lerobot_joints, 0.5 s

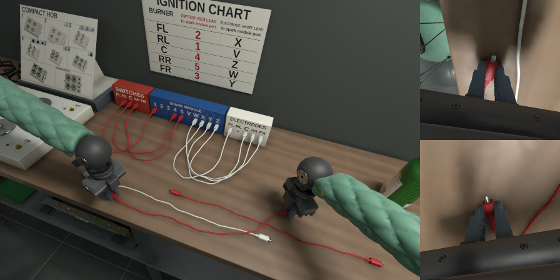R joints 77 73 -97 110 -101 73 -79, 661 -484 12, 0 0 -100, -88 -47 0, 14. L joints 92 39 -118 129 73 -68 168, 531 91 13, 0 0 -100, 96 -27 0, 14. Torso joints 842. Base. Camera 231 -292 663, 71 16 -69, 29 -96 7
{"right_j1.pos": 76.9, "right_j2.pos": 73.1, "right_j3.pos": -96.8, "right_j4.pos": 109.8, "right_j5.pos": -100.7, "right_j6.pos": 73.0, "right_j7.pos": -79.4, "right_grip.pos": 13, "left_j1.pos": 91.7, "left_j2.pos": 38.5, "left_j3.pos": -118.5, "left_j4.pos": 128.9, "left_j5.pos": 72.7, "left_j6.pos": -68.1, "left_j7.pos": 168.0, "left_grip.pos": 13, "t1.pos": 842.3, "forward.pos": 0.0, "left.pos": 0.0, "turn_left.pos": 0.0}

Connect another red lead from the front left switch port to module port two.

{"right_j1.pos": 82.1, "right_j2.pos": 71.6, "right_j3.pos": -95.6, "right_j4.pos": 114.0, "right_j5.pos": -98.1, "right_j6.pos": 78.9, "right_j7.pos": -77.8, "right_grip.pos": 0, "left_j1.pos": 98.6, "left_j2.pos": 44.3, "left_j3.pos": -117.5, "left_j4.pos": 131.2, "left_j5.pos": 79.9, "left_j6.pos": -69.8, "left_j7.pos": 157.2, "left_grip.pos": 0, "t1.pos": 841.6, "forward.pos": 0.0, "left.pos": 0.0, "turn_left.pos": 0.0}
